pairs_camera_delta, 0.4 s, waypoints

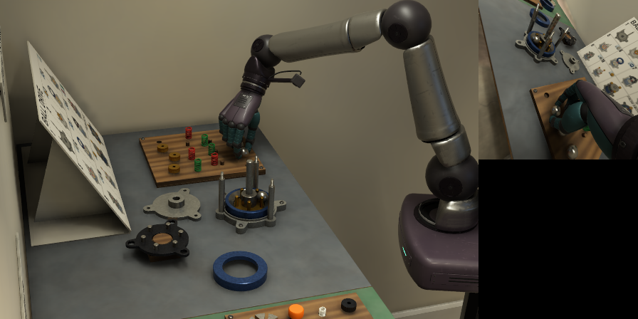R 9 -20 1770, -3 88 48, -55 39 -74, 12, tips 15 27 124, 15 65 126, 7 43 75, -10 40 66, -21 39 59. Base. Camera 844, 3 -88 -48

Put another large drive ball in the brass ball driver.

position x=+0 y=-7 z=-5 grip=-12 thumb thumb_x=+1 thumb_y=+10 thumb_z=-2 index index_x=+1 index_y=-8 index_z=-2 middle middle_x=+0 middle_y=+0 middle_z=-4 ring ring_x=+0 ring_y=+0 ring_z=-4 little little_x=+1 little_y=+0 little_z=-4 | base forward=+0 left=+0 turn_left=+0.0
